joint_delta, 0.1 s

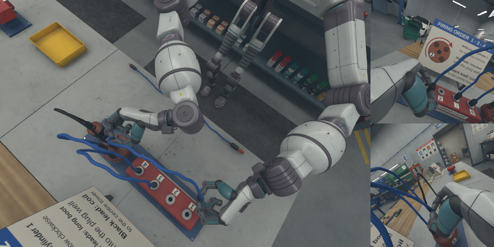R joints 100 -1 -76 53 0 -100 160, 1018 10 195, 86 -14 -49, -12 -99 7, 0, tips 25 48 132, 29 67 135, 9 55 79. L joints 81 48 -49 75 72 -37 60, 973 330 138, 33 -73 -59, -90 -44 4, 6, tips 25 -39 133, 27 -75 135, 9 -56 78. Torso joints 465. Base. Camera 994 231 719, -31 -16 -94, -64 77 8

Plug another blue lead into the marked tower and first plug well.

R500500500500500500500501t501516491i502484491m500500500 L500500500500500500500494t500495498i501505497m500500500 B500500500
